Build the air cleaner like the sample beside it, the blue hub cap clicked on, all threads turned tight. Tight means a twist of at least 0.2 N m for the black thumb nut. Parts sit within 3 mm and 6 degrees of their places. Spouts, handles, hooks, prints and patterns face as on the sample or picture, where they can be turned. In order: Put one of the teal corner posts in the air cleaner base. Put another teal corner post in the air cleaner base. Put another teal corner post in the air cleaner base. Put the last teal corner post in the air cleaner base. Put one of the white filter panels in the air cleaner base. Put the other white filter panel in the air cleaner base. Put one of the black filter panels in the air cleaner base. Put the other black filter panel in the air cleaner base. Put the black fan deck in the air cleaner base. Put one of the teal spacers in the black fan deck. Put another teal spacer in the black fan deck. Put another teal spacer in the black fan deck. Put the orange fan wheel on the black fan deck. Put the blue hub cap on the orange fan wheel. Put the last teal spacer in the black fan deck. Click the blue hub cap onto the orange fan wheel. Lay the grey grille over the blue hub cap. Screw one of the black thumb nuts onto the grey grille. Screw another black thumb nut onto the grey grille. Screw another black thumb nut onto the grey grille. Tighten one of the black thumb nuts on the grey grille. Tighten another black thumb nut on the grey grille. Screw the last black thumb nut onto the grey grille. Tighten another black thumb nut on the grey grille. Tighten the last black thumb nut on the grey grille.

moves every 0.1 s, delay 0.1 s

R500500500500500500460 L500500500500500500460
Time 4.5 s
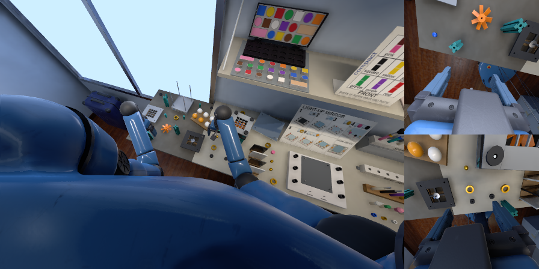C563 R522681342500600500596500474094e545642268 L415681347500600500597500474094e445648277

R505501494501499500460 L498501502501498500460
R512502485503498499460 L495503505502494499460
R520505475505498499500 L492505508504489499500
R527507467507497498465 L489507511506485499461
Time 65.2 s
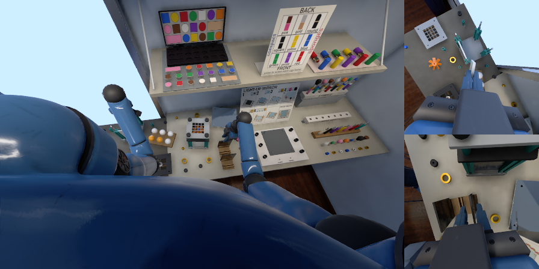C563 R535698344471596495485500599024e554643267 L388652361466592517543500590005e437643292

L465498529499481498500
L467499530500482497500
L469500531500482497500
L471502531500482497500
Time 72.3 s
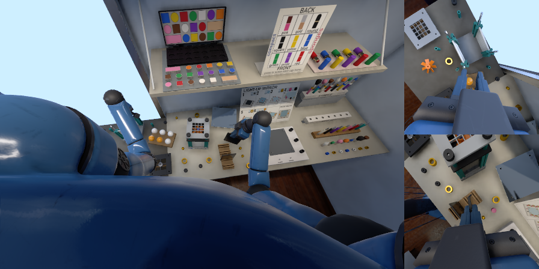C563 R544672338466593515538500593005e557647253 L390667361476595518559500581024e439645285

R517500470499519499500 L540494478500519500500
R520503471499518499500 L542496479500520500500
R523504473498518498500 L542498481499519500500
R525503475498518498500 L543500483499519499500
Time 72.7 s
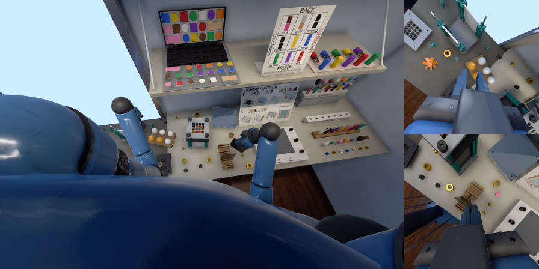C563 R552672325472593522563500578005e555649238 L408665352482595524580500560024e447648272

R526501477498518498500 L543501484500519499500
R527499477498519498500 L543502484500519500500
R527497477498519499500 L544503484500519500500
R528495478498518499500 L544504485499519500500
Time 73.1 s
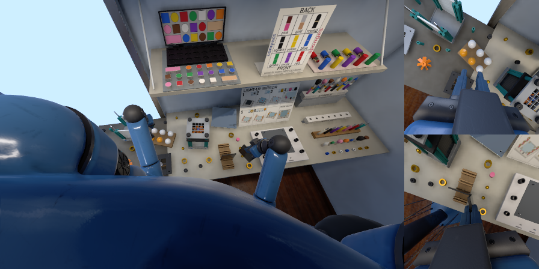C563 R563672315482595526582500557005e553649228 L427665345489595528594501535024e452649259

R528492479498518499500 L544506486499519499500
R526490480499518499500 L544507487500519499500
R520490484499515499500 L544507488500519499500
R514490488499512500500 L544508488500519499500
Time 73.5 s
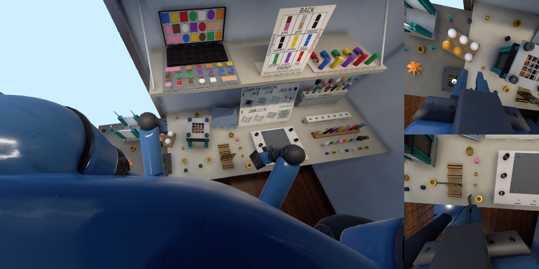C563 R575668306490595528595500532005e550648225 L447668339497596529600501506024e451648249

R507493493499507500500 L544508489500519500500
L544509489500520500500
L545510490500520499500
R500500501 L545511490500519499500
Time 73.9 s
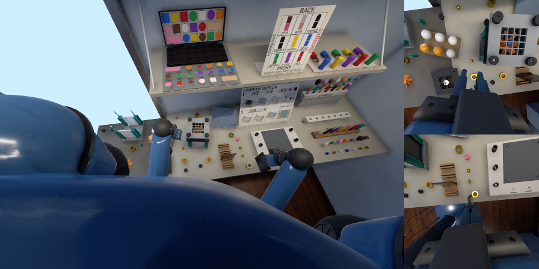C563 R578666303493596528597500524005e550648225 L466672334506596529597501477024e446647245

L545511491500519499500
L544511491499519499500
L544512492499519500500
L545512492500519500500
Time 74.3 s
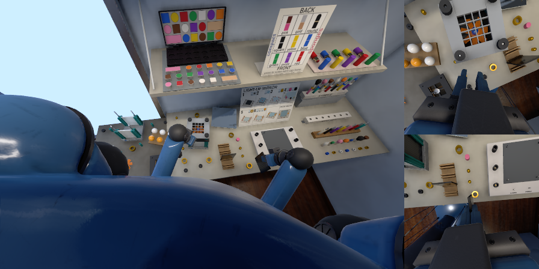C563 R578666303493596528597500524005e550648225 L486677330514596525586501450024e443647249

L545513492500519499500
L545513493500519499500
L545514494500519499500
L544514494499519499500
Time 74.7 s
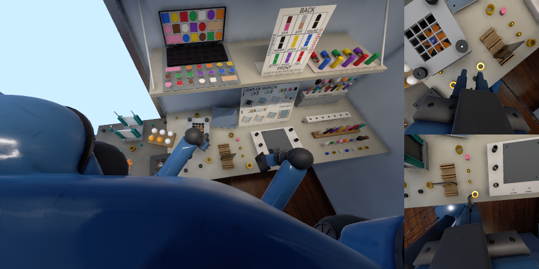C563 R578666303493596528597500524005e550648225 L506682326520596521568501427024e445648256

L544514494499519499500
L544515494500519500500
L544516495500519500500
L542516495500519499500
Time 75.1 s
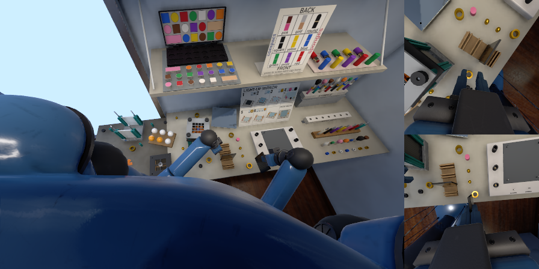C563 R578666303493596528597500524005e550648225 L525689323525596513544501410024e453649265

L540515496500518499500
L536515497500516500500
L527513498500512500500
L517509498500508499500
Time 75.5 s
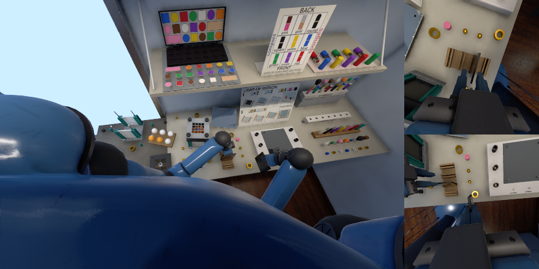C563 R578666303493596528597500524005e550648225 L542696322528596506520501402024e462648271

L508505499500505499500
L502502500
hold
L500500500
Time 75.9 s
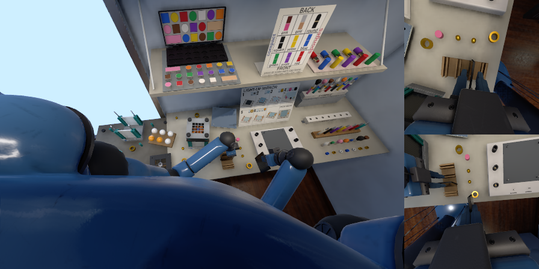C563 R578666303492596528597500524005e550648225 L545698322528596505513501401024e464647272

hold
hold
L500510499499499500500
L500519498
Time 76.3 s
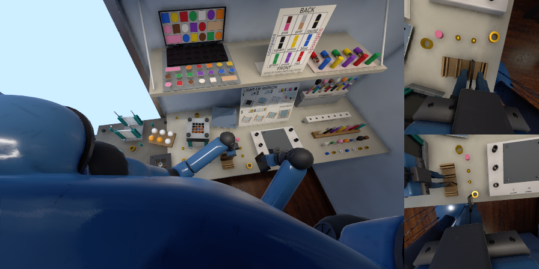C563 R578666303492596528597501524005e550648225 L545700321529596504514500401024e464647272

L499519498500498500500
L499514498
L500508499
hold
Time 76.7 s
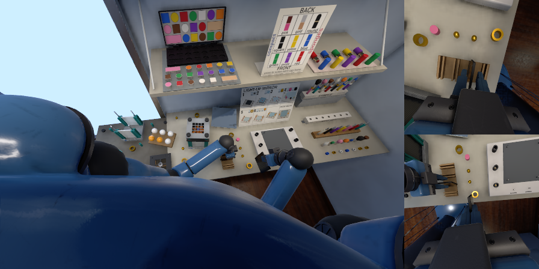C563 R578666303493596528597500524005e550648225 L545707321528596505516500401024e463647272

hold
L500499500500500500476
hold
hold
hold
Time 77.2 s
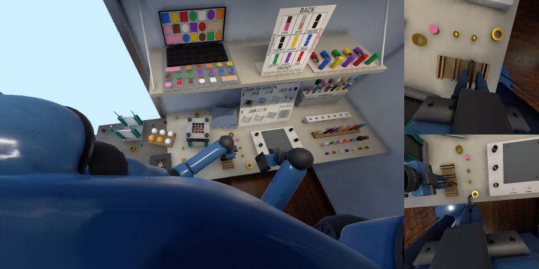C563 R578666303492596528597500524005e550648225 L545707321528596505516500401007e463647272

hold
hold
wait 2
L500495500
L500489500
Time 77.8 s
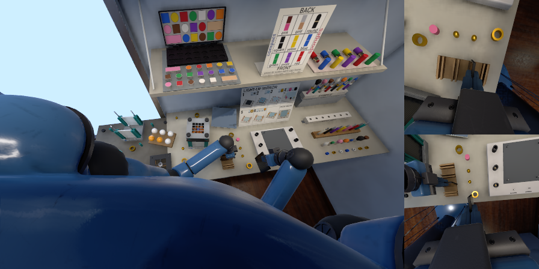C563 R578666303492596528597500524005e550648225 L545706321528596505516500401005e463647272

L500483500
L499479499
L493474498
L486472495
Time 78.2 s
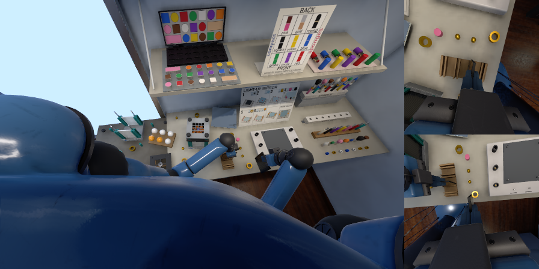C563 R578666303492596528597501524005e550648225 L544697320528596505516500401005e462648271

L476473492
L467476490
L462480488
L460483487
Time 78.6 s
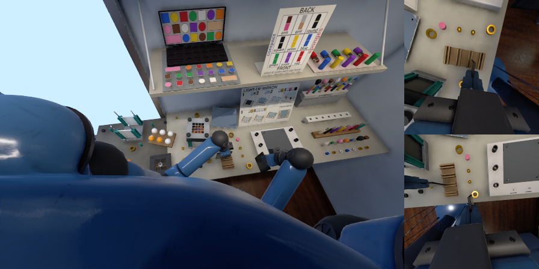C563 R578666303492596528597501524005e550648225 L531686316529596505516500401005e453649265

L459485487
L461487488
L468490490
L476493492
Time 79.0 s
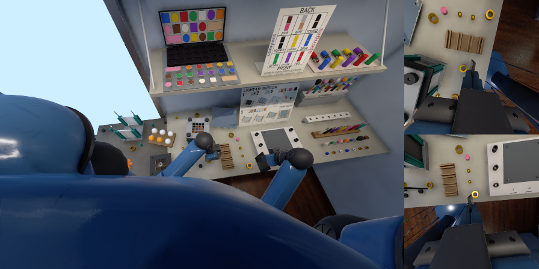C563 R578666303492596528597501524005e550648225 L515680311529596505516500401005e443648255

L487496496
L496499499
hold
hold
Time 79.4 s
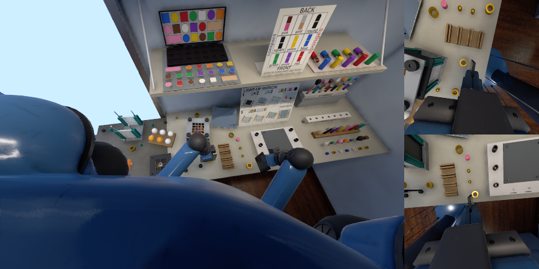C563 R578666303493596528597500524005e550648225 L511679309528596505516500401005e441648253

hold
hold
L499500500
hold
hold
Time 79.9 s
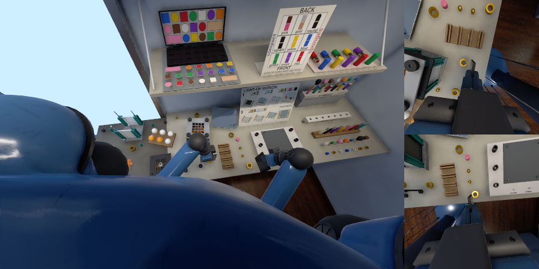C563 R578666303493596528597500524005e550648225 L511679310528596505516500401005e441648253

hold
B500501501
B499506503
B499512507
B498518511
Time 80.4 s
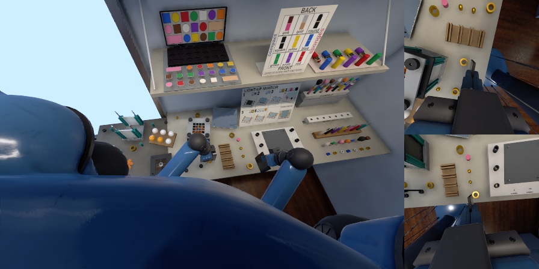C563 R577666303492596528597501524005e548648225 L510679310528596505516500401005e439648253

B497524515
B496530518
L497500501500500499500 B496534521
B496538524
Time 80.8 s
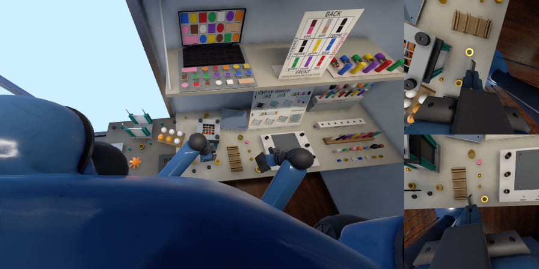C563 R578666303492596528597501524005e549648225 L511679310529596505516500401005e440648252

B495543527
L500499499 B494546529
B493549530
B493552532
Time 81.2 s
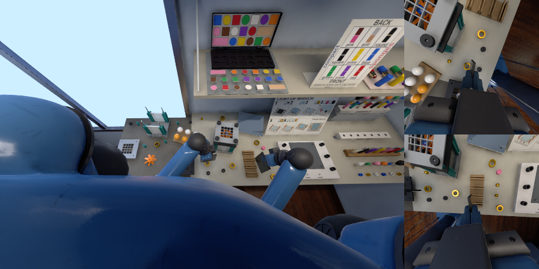C563 R578666303492596528597501524005e549648224 L511679309529596505516500401005e440648252

B493554533
B493555534
B493555534
B493554534
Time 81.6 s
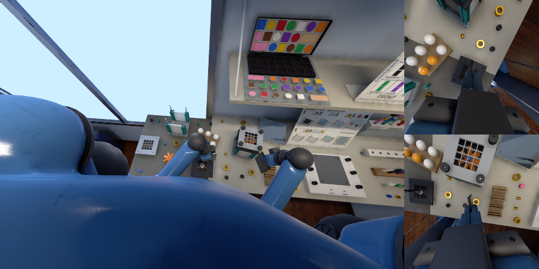C563 R578666303493596528597500524005e550648224 L511679309529596505516500401005e441648252

B493553533
B493551532
B493550531
B494546529
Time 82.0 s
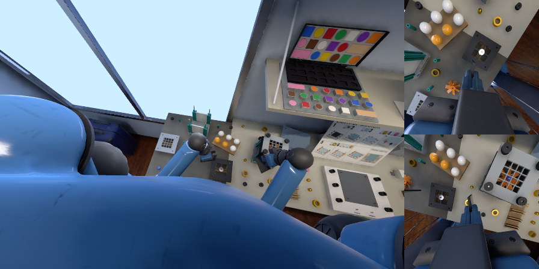C563 R578666303493596528597500524005e550648224 L511679309529596505516500401005e441648252

B494543527
L501500500 B495539524
B496534521
B497529518
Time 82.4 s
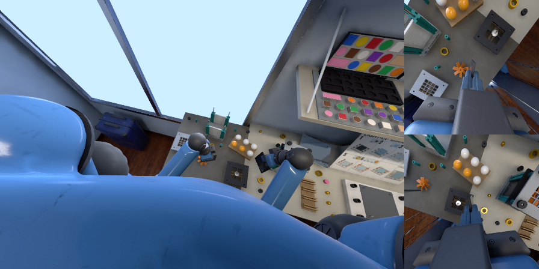C563 R579666303493596528597500524005e551648224 L511679310529596505516500401005e442648252

B497524515
B498518511
B499512508
hold
